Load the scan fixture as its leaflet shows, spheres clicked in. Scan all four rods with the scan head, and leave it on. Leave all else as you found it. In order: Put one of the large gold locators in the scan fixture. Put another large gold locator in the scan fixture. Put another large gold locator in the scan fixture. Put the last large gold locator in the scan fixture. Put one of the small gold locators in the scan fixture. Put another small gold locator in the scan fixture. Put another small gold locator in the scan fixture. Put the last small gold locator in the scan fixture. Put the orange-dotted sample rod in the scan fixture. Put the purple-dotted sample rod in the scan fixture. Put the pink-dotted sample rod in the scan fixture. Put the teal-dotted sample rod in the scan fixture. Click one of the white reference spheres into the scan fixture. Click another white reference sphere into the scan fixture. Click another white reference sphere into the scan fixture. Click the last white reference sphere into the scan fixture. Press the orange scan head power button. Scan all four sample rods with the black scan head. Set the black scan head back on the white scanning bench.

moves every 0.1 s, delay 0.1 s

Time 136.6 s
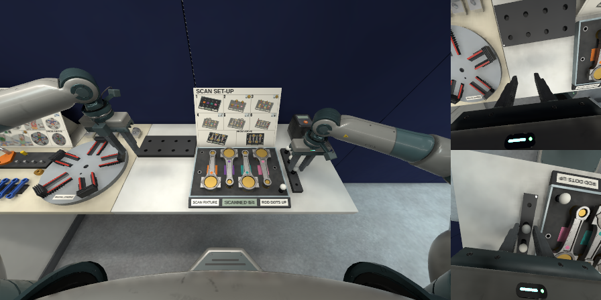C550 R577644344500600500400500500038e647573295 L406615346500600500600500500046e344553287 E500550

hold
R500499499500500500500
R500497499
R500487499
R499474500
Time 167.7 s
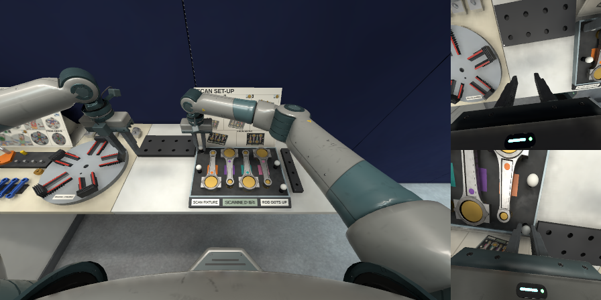C550 R469644374499600500400499500023e548575341 L406615345500600500600500500046e345552287 E500550

R501505499
R501505499
R501506499
hold
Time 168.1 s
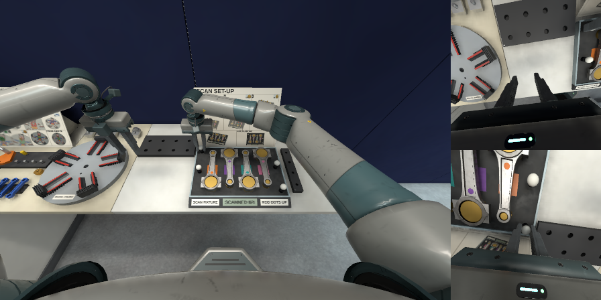C550 R469644374498600500400498500023e548575341 L406615346500600500600500500046e345552287 E500550

R501505499
R501504498499500500500
R501505498
R501506498
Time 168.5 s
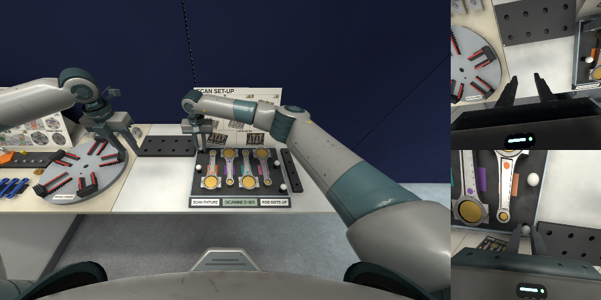C550 R469645374498600499400498500023e548575341 L406615346500600500600500500046e345552287 E500550

R501499499500500500500
hold
hold
hold
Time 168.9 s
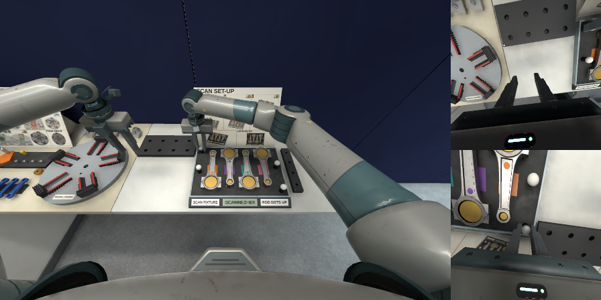C550 R469645374498600499400498500023e548575341 L406615345500600500600500500046e345552287 E500550

hold
R501499499501500500515
hold
hold
hold
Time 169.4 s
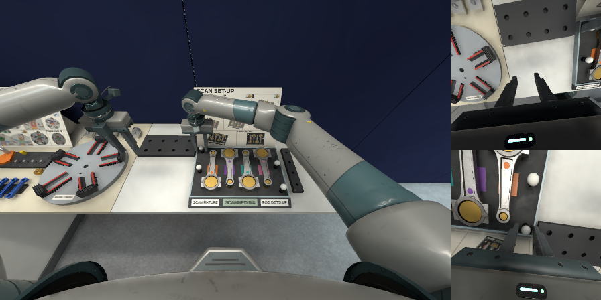C550 R469645374498600499400498500038e549575341 L406615345500600500600500500046e345552287 E500550

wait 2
R501494499
R501483499
R503471500500498500500
R509463501500492500500
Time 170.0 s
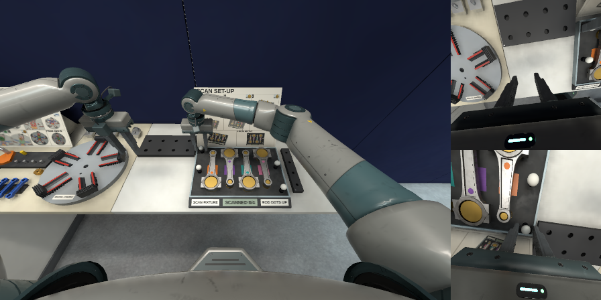C550 R469643374498600500400498500038e549575341 L406615345500600500600500500046e345552287 E500550

R517464503500484500500
R526471505500473500500
R532480506500464500532
R537487507500459500500
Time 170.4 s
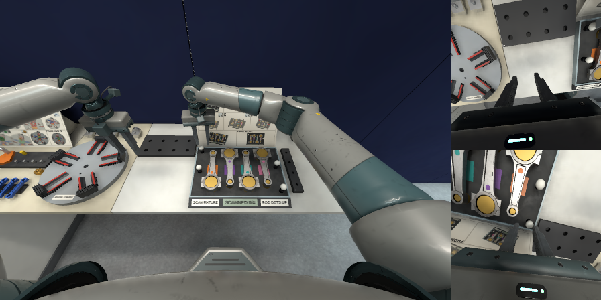C550 R473633375498600500401498486038e553568343 L406615345500600500600500500046e345552287 E500550

R539491507500457500500
R540494508500457499500
R539494508500456499500
R539494508500456499500
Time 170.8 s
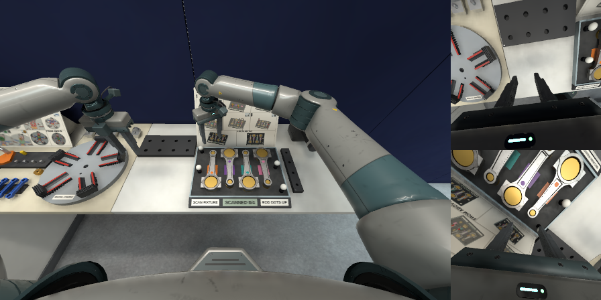C550 R483629377499600499415498448070e563565343 L406615345500600500600500500046e345552287 E500550

R539494508500456500500
R540495508499456500500
R540495508499456500500
R540494508500456500500
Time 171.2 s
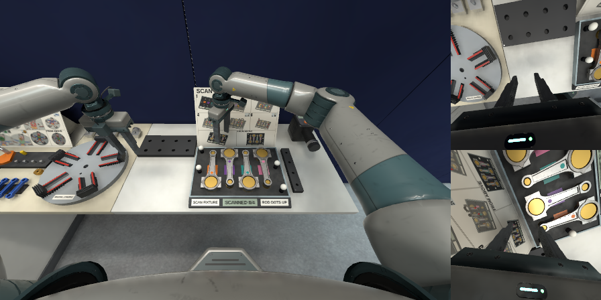C550 R497628381499600499454499411070e573563343 L406615345500600500600500500046e345552287 E500550

R539494508500457500500
R540494508500457500500
R540494507500457500500
R539494507500456500500
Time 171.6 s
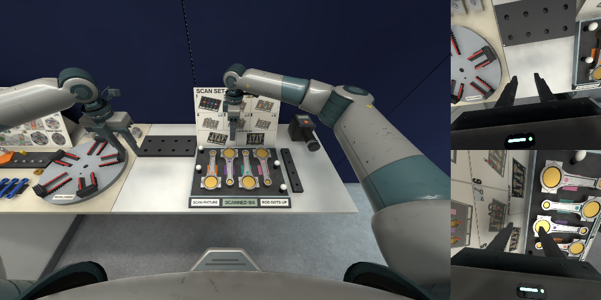C550 R509626384500600499501499400070e583561341 L406615345500600500600500500046e345552287 E500550

R539494508500456500500
R539495508500456500500
R540495508500456500500
R540494508500456500500
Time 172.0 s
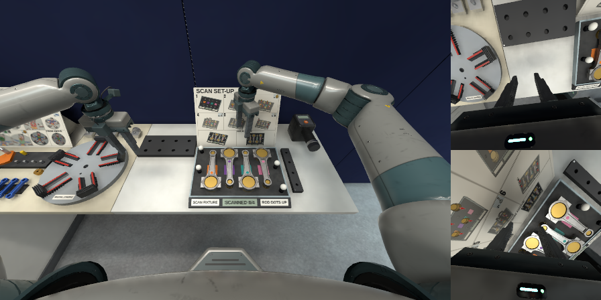C550 R521625386500600499548499412070e592559339 L406615345500600500600500500046e344552287 E500550

R540494508500456500500
R539494508500457500500
R539494508500457500500
R540494508500457500500
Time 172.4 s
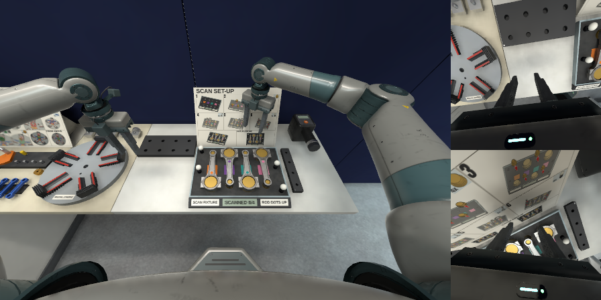C550 R534623389500600499584500445070e600557336 L406615345500600500600500500046e344552287 E500550

R540494508500459500500
R542495508500466500500
R547494509500476500500
R556493512
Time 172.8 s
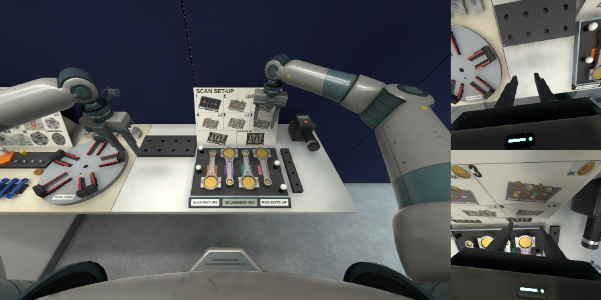C550 R544622392500600499599500483070e607556333 L406615345500600500600500500046e344552287 E500550

R565491514500494500500
R570490515
R573490516
R574490516
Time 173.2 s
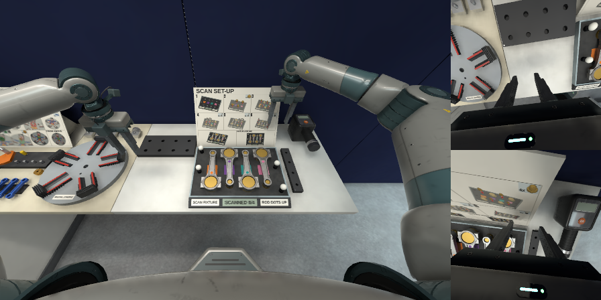C550 R565619397500600499600500499070e615554328 L406615345500600500600500500046e344552287 E500550

R574490516
R572491515
R566495513
R553503510
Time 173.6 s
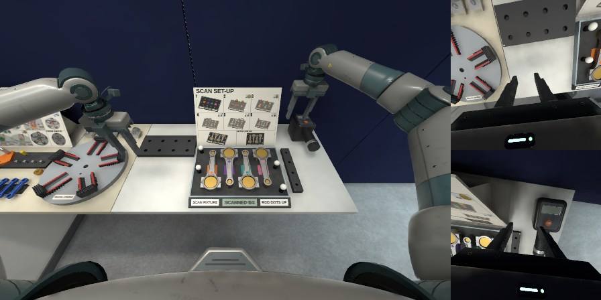C550 R585617402499600499600501499070e622553324 L406615345500600500600500500046e344552287 E500550

R538508507
R522508504
R510505501
hold
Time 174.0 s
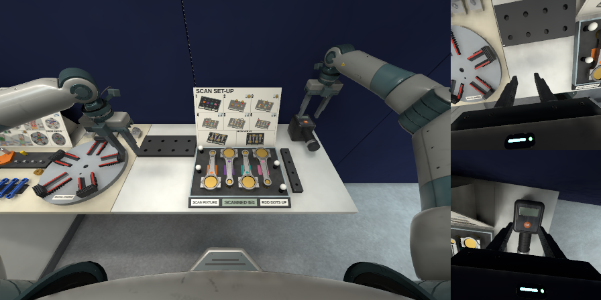C550 R602618405499600499600501499070e623553323 L406615345500600500600500500046e344552287 E500550

hold
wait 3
R499499499
hold
hold
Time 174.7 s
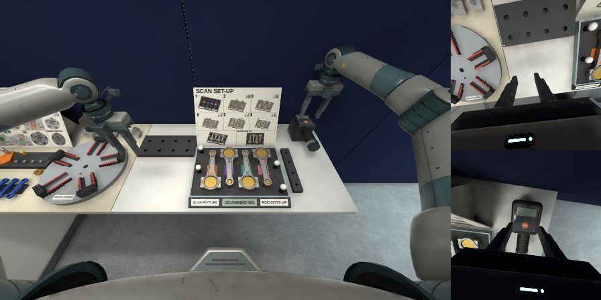C550 R603619406500600499600500499070e623553323 L406615345500600500600500500046e344552287 E500550

R499499499
hold
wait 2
R500504498500499500460
R500509498500498500460
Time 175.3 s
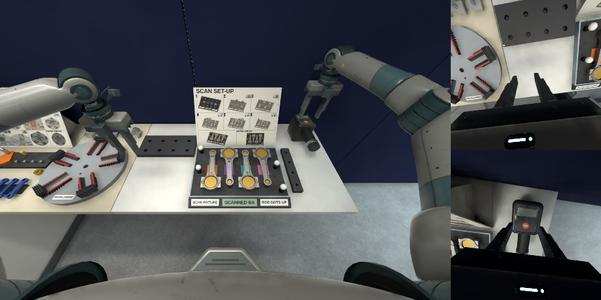C550 R603619406500600499600500499070e623553323 L406615345500600500600500500046e344552287 E500550

R500513497500498500460
R500514497500498500470
R500513498
R500511498
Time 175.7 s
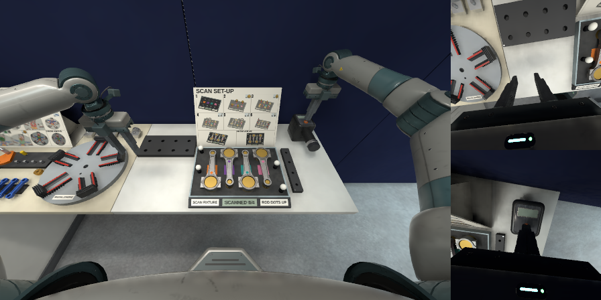C550 R603622405500600499600500501000e623555323 L406615345500600500600500500046e344552287 E500550

R500510499
R500510499
hold
hold
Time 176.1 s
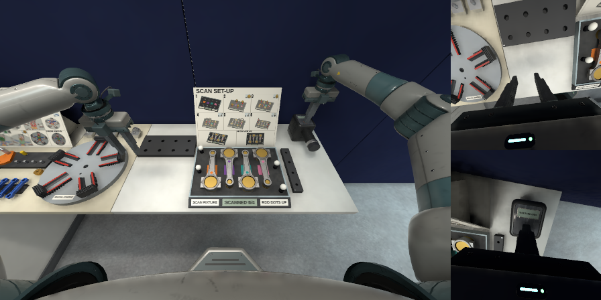C550 R603626405500600499600500502000e623557323 L406615345500600500600500500046e344552287 E500550

R500499498
R500494498
R500490498
R500486498500500500540
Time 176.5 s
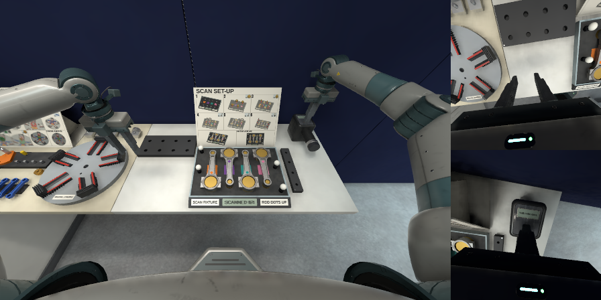C550 R603626405500600499600500502000e623557323 L406615345500600500600500500046e344552287 E500550

R500488499501500500540
R500492499500500500540
R500497499500500500540
R500499499500500500540
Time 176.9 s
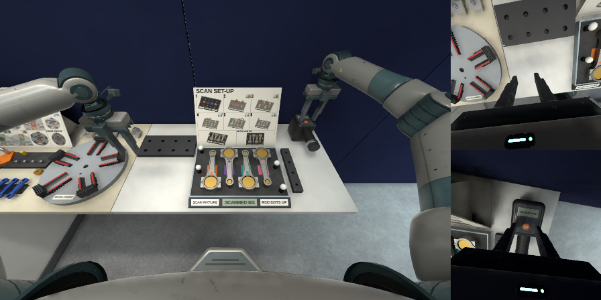C550 R603622405500600500600500502052e624555323 L406615345500600500600500500046e344552287 E500550

R500499499500500500540
R501499498500500500536
hold
hold
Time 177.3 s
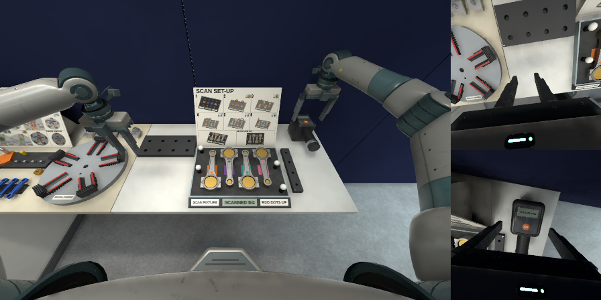C550 R603622405500600499600500502128e623555322 L406615345500600500600500500046e344552287 E500550

R500499499
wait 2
R500509499
R500521499
R501535500
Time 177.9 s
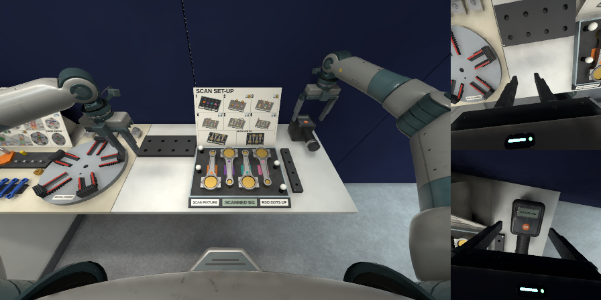C550 R603623405500600499600500502128e623555323 L406615345500600500600500500046e344552287 E500550

R501543501
R501541500
R501533500
R501520499501500500500
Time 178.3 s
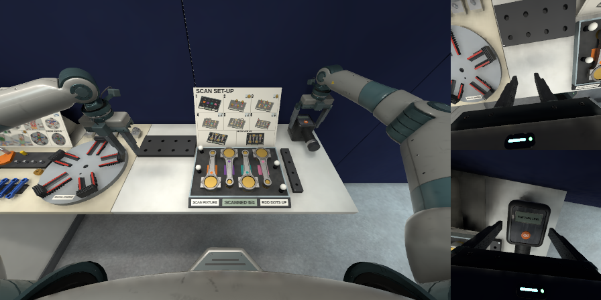C550 R603636406500600499600500502128e622561323 L406615345500600500600500500046e344552287 E500550

hold
hold
R500500499500500500460
R500499499500500500460
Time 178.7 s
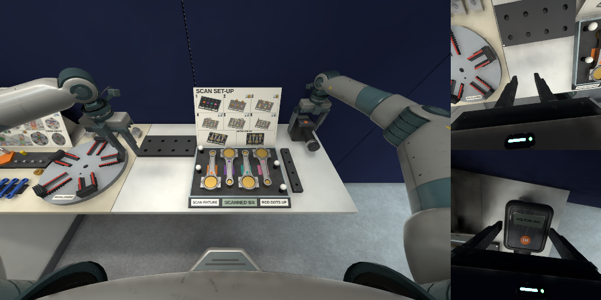C550 R603640406500600500600500502128e622564323 L406615345500600500600500500046e344552287 E500550

R500499499500500500460
R500499499500500500460
R500499499500500500490
R500499499501500500490
R500497499501500500490
R500487499
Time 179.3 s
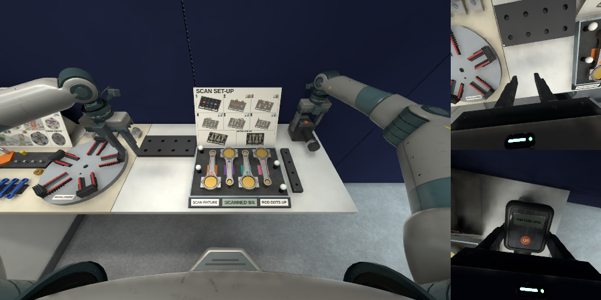C550 R603640406500600499600500502093e622564323 L406615345500600500600500500046e344552287 E500550

R500474499
R499455498
R496439494
R489431484
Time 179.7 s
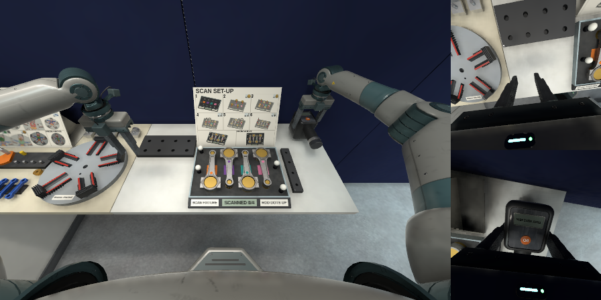C550 R603633405500600500600500502093e622561322 L406615345500600500600500500046e344552286 E500550

R482433473
R475439463
R471445457
R469448454
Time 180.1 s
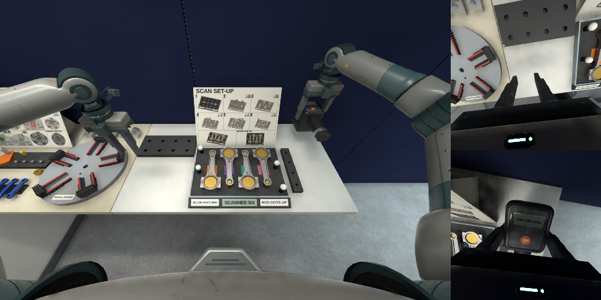C550 R597613398501600501600499502093e628553318 L406615345500600500600500500046e344552286 E500550

R468449453e513477487
R468450453
R468450453
R468450452
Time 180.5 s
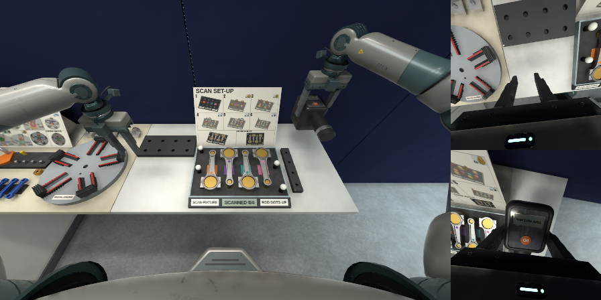C550 R588598383501600501600499502093e634546313 L406615345500600500600500500046e344552286 E500550

R467449452e503472493
R467449452e501466493
R467449453e499460493
R467450453e497459493
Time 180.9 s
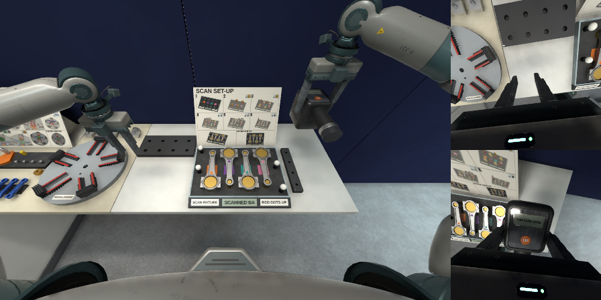C550 R577583369500600501600500502093e636537310 L406615345500600500600500500046e344552286 E500550

R467450453e494461495
R465451453e491458495
R462452455e486456497
R455456460e479457503
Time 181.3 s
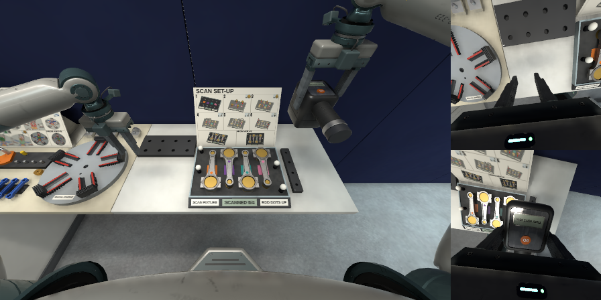C550 R567569354500600501600500502093e635525308 L406615345500600500600500500046e344552287 E500550

R448463466e471462511
R441473476e463470520
R439483485e458476525
R442491493e457481525
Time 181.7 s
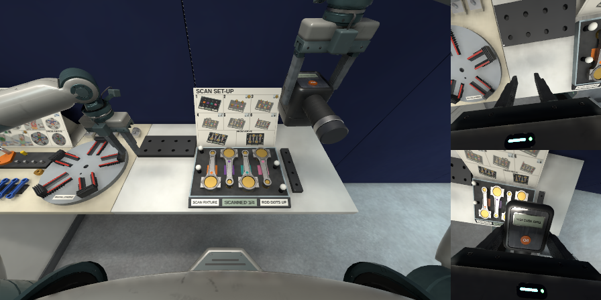C550 R551558344501600500600499502093e627512310 L406615345500600500600500500046e344552287 E500550

R448494496e460486523
R452496498e462489521
R455496498e463491520
R455497498e462491519
